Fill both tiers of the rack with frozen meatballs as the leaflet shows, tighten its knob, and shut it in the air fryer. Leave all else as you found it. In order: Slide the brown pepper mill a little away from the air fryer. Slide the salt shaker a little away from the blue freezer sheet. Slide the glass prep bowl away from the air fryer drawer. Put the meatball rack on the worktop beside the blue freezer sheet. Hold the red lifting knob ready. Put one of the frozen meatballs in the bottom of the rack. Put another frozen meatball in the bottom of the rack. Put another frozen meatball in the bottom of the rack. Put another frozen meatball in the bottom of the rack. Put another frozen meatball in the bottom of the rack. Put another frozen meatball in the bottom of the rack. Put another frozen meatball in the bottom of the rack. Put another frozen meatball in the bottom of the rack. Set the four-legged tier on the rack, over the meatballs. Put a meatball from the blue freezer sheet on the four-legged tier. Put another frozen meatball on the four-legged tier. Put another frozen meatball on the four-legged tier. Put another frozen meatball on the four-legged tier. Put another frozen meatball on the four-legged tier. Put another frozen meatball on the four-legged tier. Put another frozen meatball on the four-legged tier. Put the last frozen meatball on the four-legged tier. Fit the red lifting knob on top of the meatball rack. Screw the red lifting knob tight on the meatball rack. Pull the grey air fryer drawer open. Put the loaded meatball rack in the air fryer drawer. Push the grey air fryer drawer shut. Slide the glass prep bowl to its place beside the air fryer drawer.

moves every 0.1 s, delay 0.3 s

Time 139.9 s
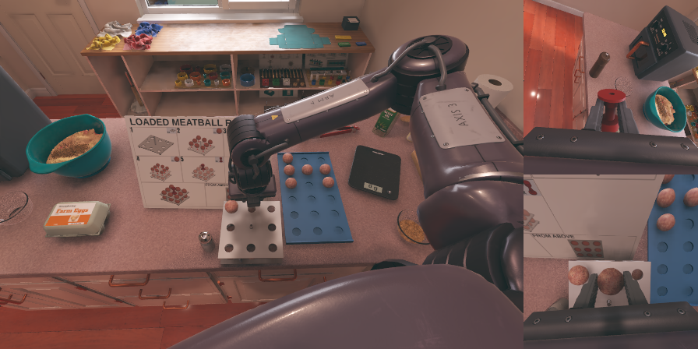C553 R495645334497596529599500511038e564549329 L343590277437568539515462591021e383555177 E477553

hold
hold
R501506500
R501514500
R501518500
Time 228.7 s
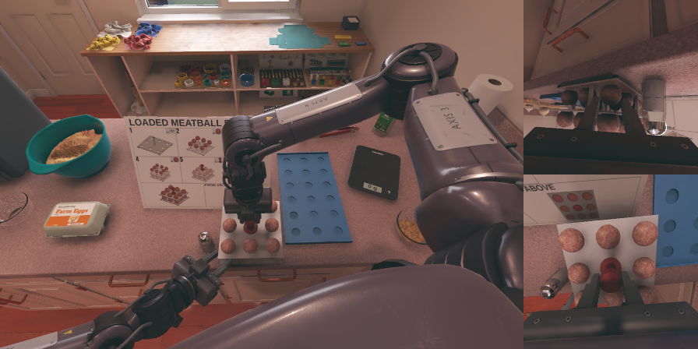C553 R494648319500600500600500492032e562552329 L476663299546558567418500557034e383583228 E477553

R500499499500552500500e499502501
R500499499500552500500e497497500 Le500499501
R500499499500552500500
R500499499500552500500e499501501
R500499499500552500500e497496500 Le499499501
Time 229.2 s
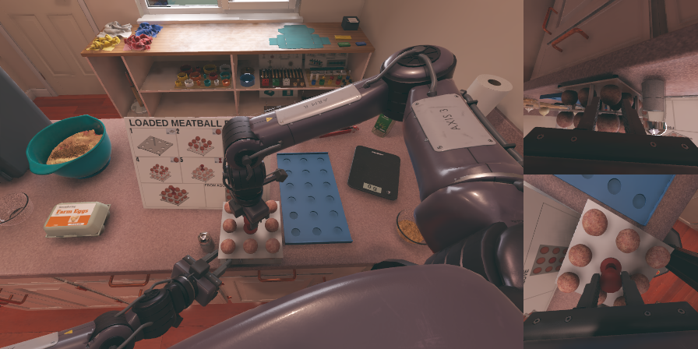C553 R494649319500600500547500412032e562553329 L476664299546558567418500557034e383584227 E477553

R500499499500552500500
R500499499500552500500
R500499499500549500514e501506500
R500498499500530500500
R500498499500510500500
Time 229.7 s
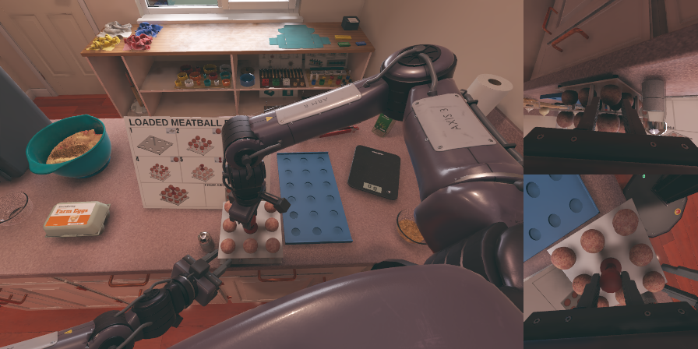C553 R495648319500600500452500412032e562552330 L476663299546558567418500557034e383583228 E477553

hold
hold
R501500499
R501500499500496500500
R501500499500479500500
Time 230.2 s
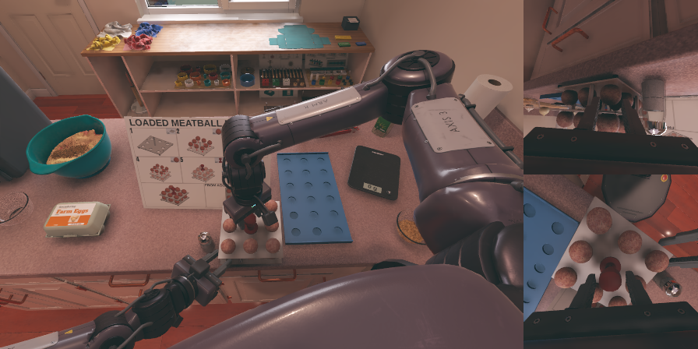C553 R494648319500600500423500436046e562554329 L477663299547558567418500557034e384584228 E477553

R501499499500460500500
R501499499500451500500e498491501
R501500499500449500500
R501499499500449500500
R501499499500450500500e495491500
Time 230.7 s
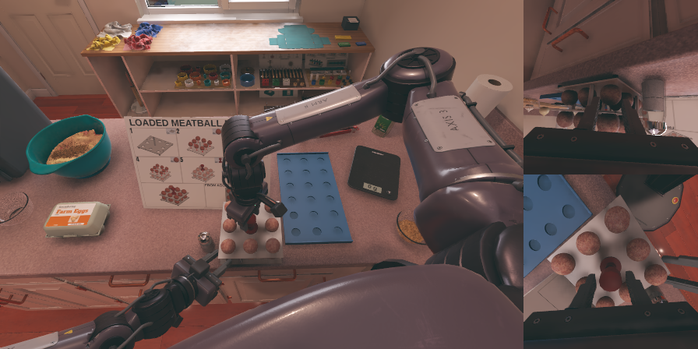C553 R494648319500600500456500410046e562553329 L477663299546558567418500557034e384584228 E477553

R501499499500450500500
R500500499500449500500e494489500
R501500499500449500500
R501499499500450500500
R501499499500450500500e493490499
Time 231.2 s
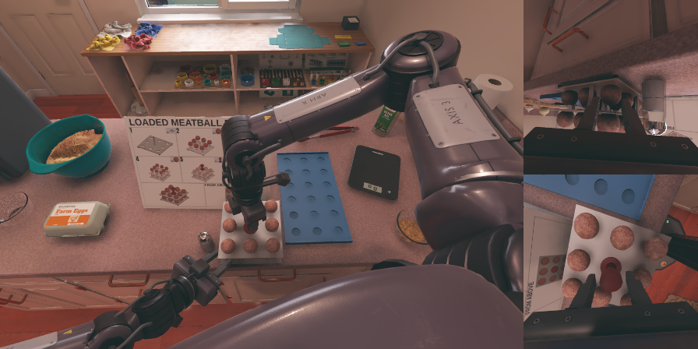C553 R495648319500600500549500413046e560548330 L477663299547558567418500557034e383583228 E477553

R501499499500449500500
R500499499500449501500
R500499499500449500500e494489499
R501499499500450500500
R501500499500450500500
